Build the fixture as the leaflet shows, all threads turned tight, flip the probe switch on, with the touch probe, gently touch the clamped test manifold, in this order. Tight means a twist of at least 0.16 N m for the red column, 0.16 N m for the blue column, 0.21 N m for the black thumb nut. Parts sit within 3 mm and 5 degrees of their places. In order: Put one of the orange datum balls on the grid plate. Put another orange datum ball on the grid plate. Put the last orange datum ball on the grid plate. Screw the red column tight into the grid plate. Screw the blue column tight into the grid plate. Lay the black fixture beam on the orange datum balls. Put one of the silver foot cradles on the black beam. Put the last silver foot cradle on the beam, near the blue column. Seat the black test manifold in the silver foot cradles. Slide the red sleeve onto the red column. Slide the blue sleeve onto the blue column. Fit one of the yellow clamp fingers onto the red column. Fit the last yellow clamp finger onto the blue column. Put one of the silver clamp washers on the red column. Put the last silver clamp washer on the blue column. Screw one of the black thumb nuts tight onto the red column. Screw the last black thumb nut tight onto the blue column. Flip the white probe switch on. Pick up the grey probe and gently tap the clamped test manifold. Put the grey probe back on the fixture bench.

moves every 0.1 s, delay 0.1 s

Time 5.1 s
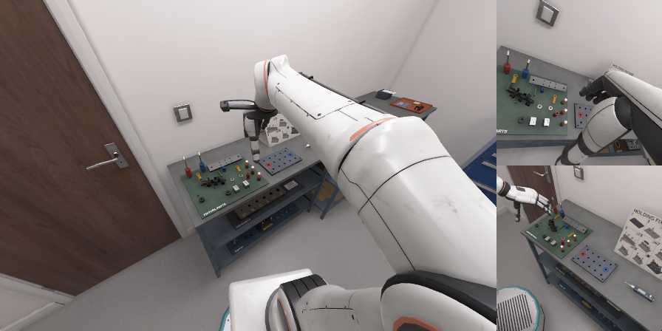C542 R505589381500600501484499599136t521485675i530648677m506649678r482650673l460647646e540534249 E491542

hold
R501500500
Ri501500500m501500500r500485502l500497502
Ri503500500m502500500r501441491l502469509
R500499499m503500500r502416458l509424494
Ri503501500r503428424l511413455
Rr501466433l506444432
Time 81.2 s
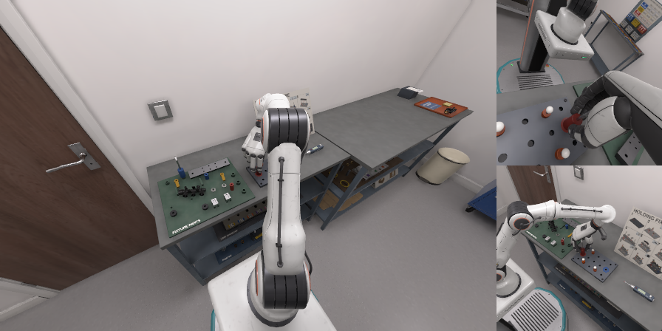C545 R515646398500600500463500407019t521545676i533585678m508585678r486561579l469560572e522552332 E472545

R501499499500498500500t500499500i500501500m500501500
R501499499500480500500t500498500i500502500m500502500
R500499499500461500500t500498500i500502500m500503500
R499499500500453500500t500496500i500504500m500504500
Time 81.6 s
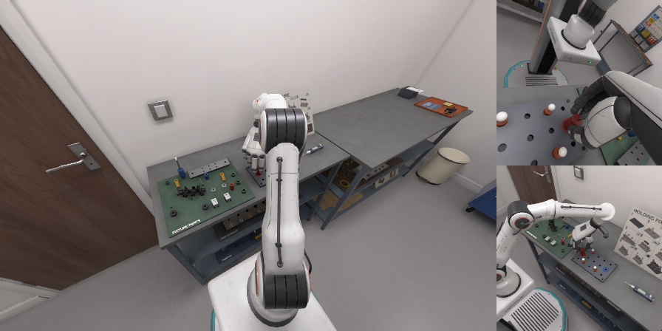C545 R515646398500600500483500401023t521543677i534587678m508587678r486561579l469560572e521553332 E472545

R500499499500451499500t500498500
R500499499500450499500i500503500m500503500r500499502l500499502
R499499499500450499500i500502500r500498506l501498505
R499499499500451499500t501501500r500495507l502496506
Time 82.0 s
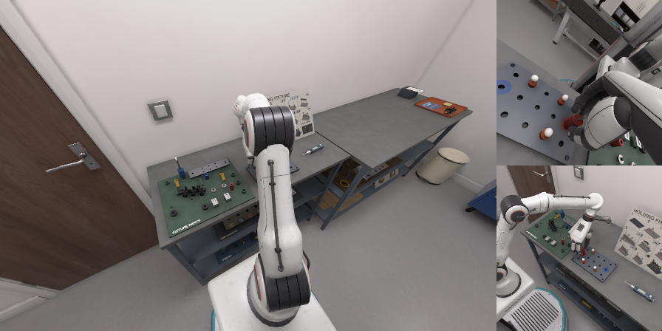C545 R515646398499600501554501416030t521540677i533591678m508591678r486560580l468559573e513550328 E472545

R499498499500451499500m501501500r500498508l501499506
R500498499500450499500l500499503
R500499499500451499500r500500506l500500502
R500499498501451500500r500500503l500500502
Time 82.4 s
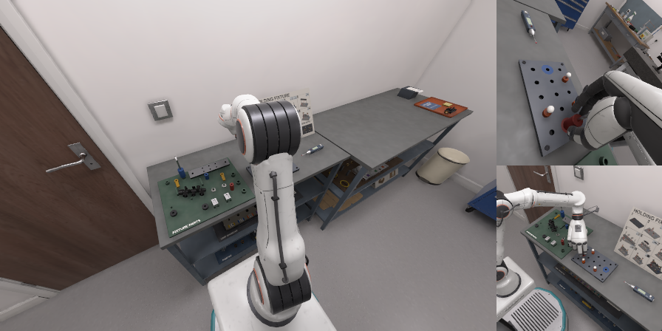C545 R515646399499600499597500476030t521541677i533592678m509592678r486558589l469557579e510541314 E472545

R499499498501451500500r500500503l501500502
R500498498501451500500r500500502l500500502
R499499498501451501500l500500502
R500499498501452501500l500500502
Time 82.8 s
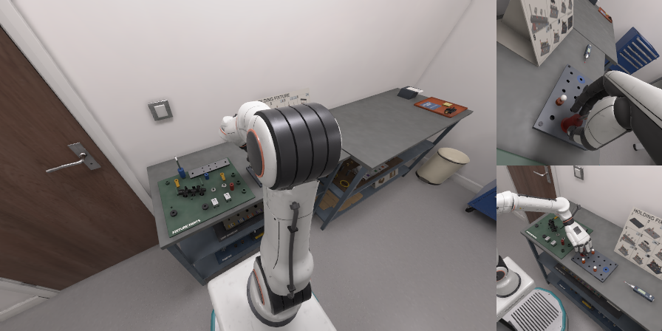C545 R515646399500600498587501549030t521541677i533592678m509592678r486557593l469556582e515534295 E472545

R500499498502454501500l501500502
R500498498502464501500
R500498498502476501500l501499501
R500499499501481501500
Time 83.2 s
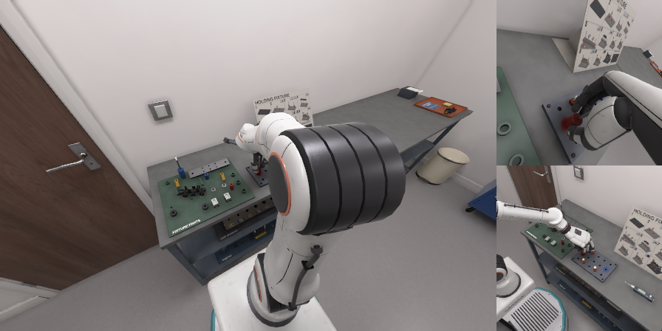C545 R515646398501600499544501590030t521541677i533592678m509592678r486557594l470556584e521531279 E472545

R500499499501481501500
R500499499501482501500
R501499500501483501500
R501499500501485501500
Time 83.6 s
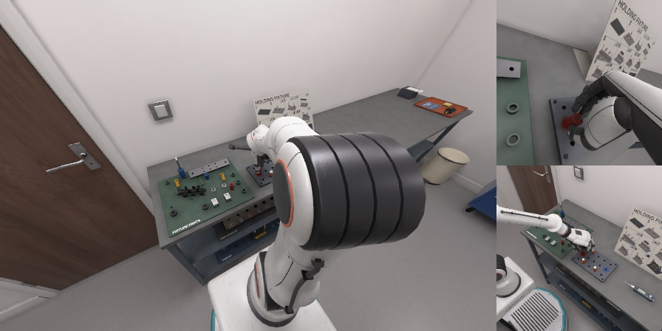C545 R515646398501600499514501599030t521541677i533592678m509592678r486557594l470555584e522531275 E472545

R501500500501486501500
R501500499500487501500
R501500499500487501500
R500499500500487501500
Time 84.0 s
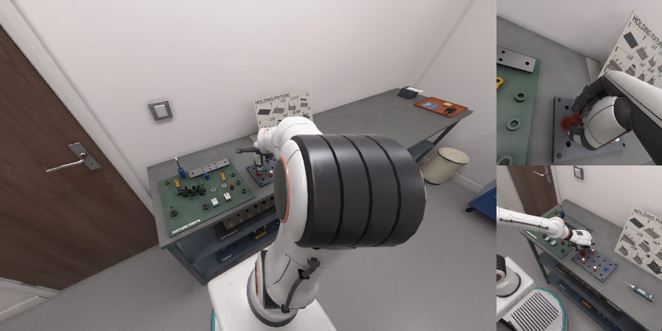C545 R515646398501600500492500600030t521541677i533592678m509592678r486557594l470555584e522531275 E472545

R500499500500486501500
R500500500500484501500
R501500499500483501500
R501500499500482501500
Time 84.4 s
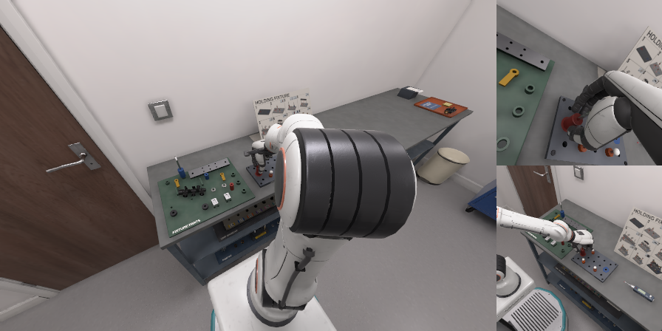C545 R515646398501600500472500596030t521541677i533592678m509592678r486557594l470555584e522531277 E472545

R500499500500482501500
R500499500500481501500
R500500500500477501500
R500500500499470501500
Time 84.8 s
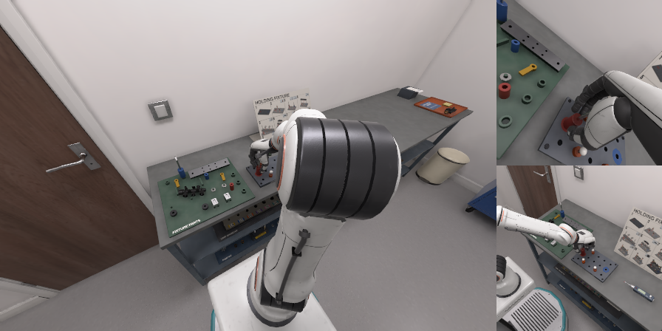C545 R515646398501600501445500583030t521541677i533592678m509592678r486557594l470555584e523532283 E472545

R500500500499464501500
R501500499499458501500
R501500499499453501500t500502500i500497500m500497500
R501501500499451500500t500505500i500494500m500495500
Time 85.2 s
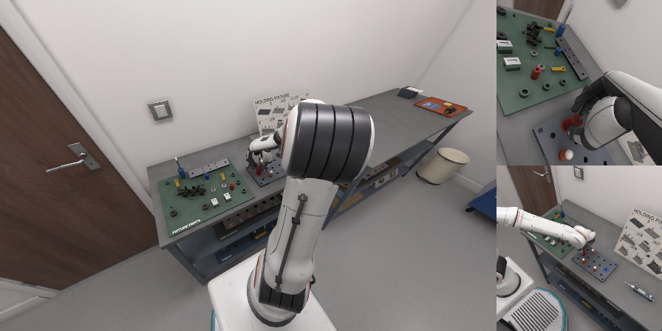C545 R515645398501600502408500539030t521541677i533592678m509592678r486557594l470555584e527534297 E472545

R501501500498453500500m500495500
R500501499497470500500t500499500i500494500m500495500
R500501499497489500500i500494500m500495500
R500500498498497500500i500499500m500495500
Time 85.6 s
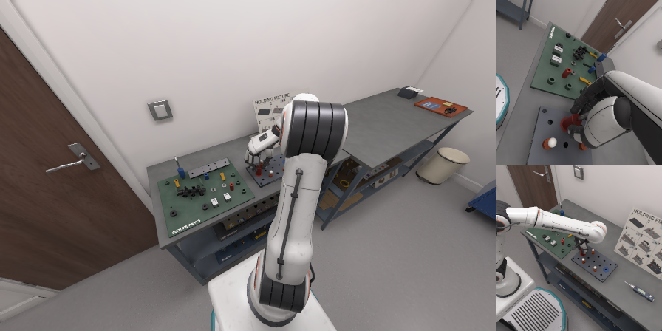C545 R515646398500600501401500484023t522542677i534586679m509586678r486557594l470555584e529541314 E472545

Rt500504499i500497499m500498499
R501500499499499500500t501515496i499493497m499494497r500500497l500500498
R501500499499501500500t502525493i498487496m499490495r500500496l501500496
R501500499500518499500t502525492i497487495m499488494r500500496
